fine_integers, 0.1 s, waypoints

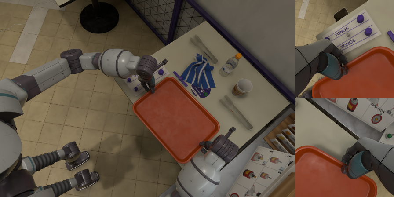R 811 -294 862, -11 56 -82, 15 -80 -58, 0, tips 22 55 151, 33 74 153, 9 73 153. L 734 101 862, 11 -57 -81, 16 -80 58, 0, tips 22 -56 151, 33 -74 154, 8 -74 153. Base. Camera 477 -228 1884, 19 27 -94, 87 -49 3
81136,-29434,86171,-25194,-2386,846,0,2182,5465,15105,3294,7420,15311,871,7312,15272,73385,10059,86209,25078,2422,716,0,2162,-5570,15106,3254,-7428,15378,795,-7375,15267,0,0,0

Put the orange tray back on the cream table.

82325,-32741,85634,-25257,-2394,760,0,2481,7279,14304,3133,6461,14919,783,6133,14681,75596,6846,85665,25131,2357,711,0,2488,-7726,14118,3110,-6283,14970,759,-6418,14826,-16,31,0
